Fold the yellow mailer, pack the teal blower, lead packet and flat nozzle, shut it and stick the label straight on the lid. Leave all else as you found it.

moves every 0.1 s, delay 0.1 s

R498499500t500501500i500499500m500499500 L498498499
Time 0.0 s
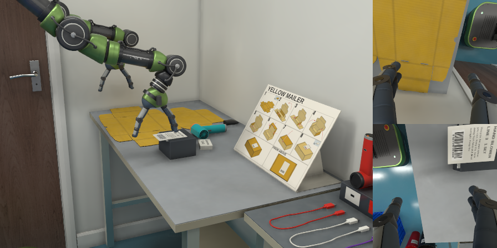C518 R473624601500600500590500543126t500425646i512574647m488574647e410539586 L419618736500600500410500457126t500575645i512426647m488426647e363532704

R495502507502495495500t500509500i500491500m500491500 L505501494501496494500
R490506518505487488500t500512500i500488500m500488500 L515505486503489484500
R484509528507480481500t500511500i500489500m500489500 L523510478505483475500
R480510533509476477500t500510499i500490499m500490499 L527511473506480470500
R479510534509475475500t500511500i500489500m500489500 L530511472506479468500
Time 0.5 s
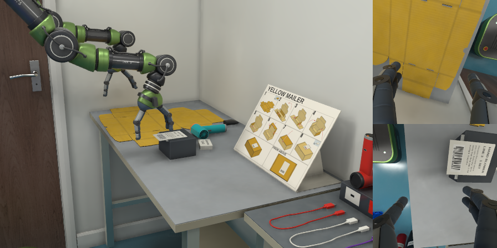C518 R470627609517598508579482558103t500439646i512559647m488559647e394552586 L426621730522597506420522444126t500575645i512426647m488426647e352545697

R480511534510474475500t500511500i500489500m500489500 L532511471506478468500
R481510532509473477500t500512500i500488500m500488500 L532511469505477469500
R480509529509472479500t500511500i500489500m500489500 L530510466503475470500
R476505521507470483500t500503500i500498500m500498500 L523507461499472473500
R472500512505467488500t500514498i500490499m500490499 L514502456494469478500
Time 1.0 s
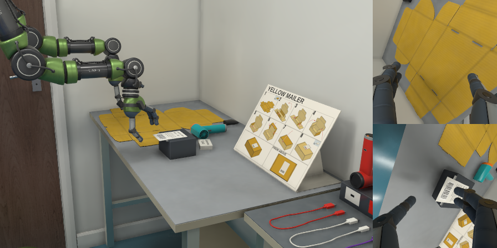C518 R462631622539586533540452578072t500455646i512544647m488544647e370563581 L440625717555579527460553425126t500575645i512426647m488426647e336558684

R468494500501465494500t500502500i500498500m500498500 L502495452488469485500
R467488489497465501500t500514498i500489499m500489499 L490488450482470493500
R466483479493466507500t500497500i500501500m500501500 L479483451476472500500
R466480472490468511500 L472480454472474505500
R466478469488469513500 L468479456471476508500
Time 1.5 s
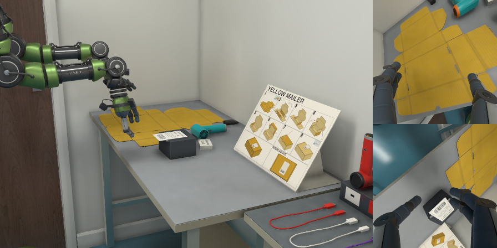C518 R448626618517588544497456590061t500461645i512539646m488539646e359566575 L436620697549582530503532405126t500575645i512426647m488426647e324564675

R465477467487469515500 L467478457470478509500
R471480472489475513500 L472481464475482508500
R482488482493484508500 L482488478484489505500
R492495493 L492495491
hold
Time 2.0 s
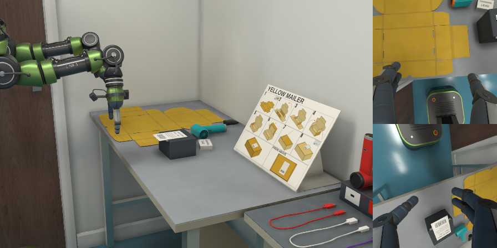C518 R437620608491594533474466590065t500458645i512541646m488541646e357567574 L426614684536593512524504403126t500575645i512426647m488426647e317565673

hold
hold
hold
L498499500
R498499499
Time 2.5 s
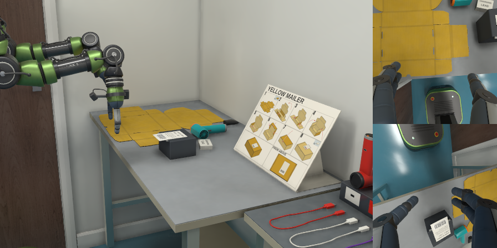C518 R437620608491594533474466590065t500458645i512541646m488541646e357567574 L426614684536593512524503403126t500575645i512426647m488426647e317565673

R498499499 L498499500
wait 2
R499499500
B503500501
B509501502
B517502503
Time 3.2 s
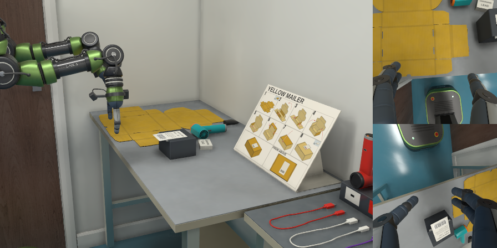C518 R437619608491594533474466590065t500458645i512541646m488541646e359567575 L426614684536593512524504403126t500575645i512426647m488426647e318565674

B524503504
B531503506
B537504507
L500500501 B543504508
B547505509
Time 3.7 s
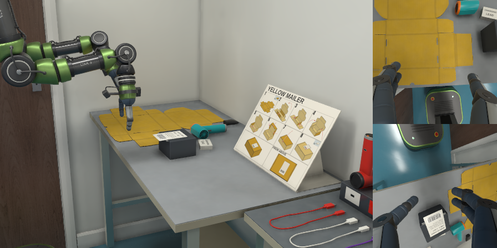C518 R450620619490594533472466590065t500458645i512541646m488541646e374567585 L437614695535593513526504404126t500575645i512426647m488426647e332565683

B551505510
B554506510
B557506511
B560507512
B561507512
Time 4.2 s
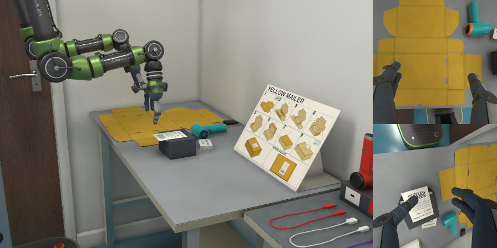C518 R474620639489594532469466589065t500458645i512541646m488541646e399567602 L458614714535593514530504405126t500575645i512426647m488426647e353565700

B561507511
B560507511
B559506512
B557506511
B554506510
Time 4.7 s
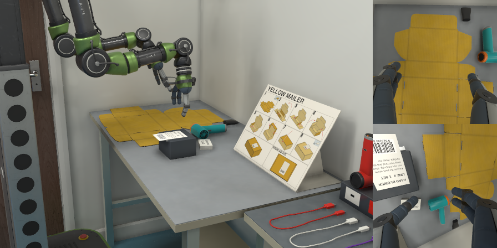C518 R499620663488594532465466587065t500458645i512541646m488541646e426567623 L480614738534593516534503406126t500575645i512426647m488426647e375565718

B550506509
B545505509
B540504508
B534503507
B528503506
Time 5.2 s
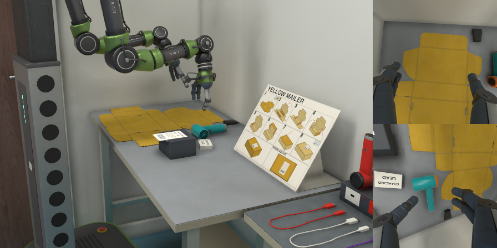C518 R518620683486594531462466586065t500458645i512541646m488541646e444567639 L497614756534593517537503407126t500575645i512426647m488426647e391565732

B522502504
B515502503
B508501501
hold
hold
